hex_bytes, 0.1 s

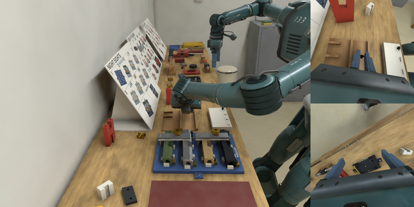R 295 387 1364, 0 100 0, -35 0 -93, 110. L 110 474 988, 17 70 69, 97 -1 -23, 13. Base. Camera 510, -2 41 91, 100 6 0

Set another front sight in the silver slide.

8008008008008008000007FB81A7EB80D6EF7C8E39800800800
